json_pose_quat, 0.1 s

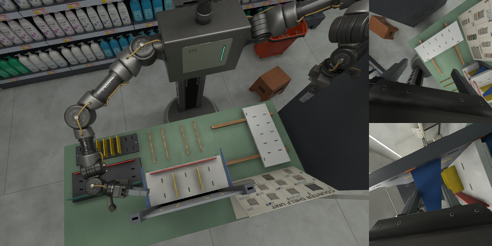R 619 -385 274, 34 94 -6, -18 0 -98, 54. L 381 380 428, 0 0 -100, 71 -70 0, 110. Base. Camera 667 -220 1109, -35 8 -93, 23 97 -1
{"right": {"position": [0.619, -0.385, 0.274], "rotation": [0.684, -0.703, 0.184, -0.060], "gripper": 0.054}, "left": {"position": [0.381, 0.380, 0.428], "rotation": [0.001, 0.923, 0.384, -0.001], "gripper": 0.110}, "base": [0.000, 0.000, 0.000]}

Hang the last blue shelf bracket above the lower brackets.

{"right": {"position": [0.618, -0.386, 0.269], "rotation": [0.683, -0.704, 0.183, -0.060], "gripper": 0.044}}
